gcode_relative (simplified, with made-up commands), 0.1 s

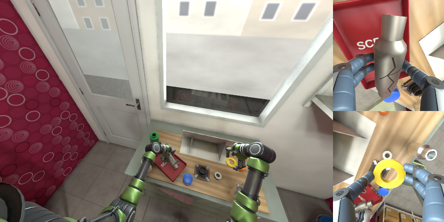R 494 -367 266, 0 1 -100, -92 -39 -1, 55, tips 0 -36 145, 12 36 147, -12 37 147. L 575 21 106, 9 -21 -97, 57 -79 22, 46, tips 0 32 145, 12 -31 146, -12 -32 146. Base. Camera 118 6 982, 75 6 -66, 8 -100 0

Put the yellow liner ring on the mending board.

T1 G91 G1 X-6.2 Y-22.0 Z-7.7 A0.0 B-0.1 C-2.3 S40.0
T2 G91 G1 X0.8 Y0.0 Z-8.9 A-0.7 B0.6 C-0.2 S31.5
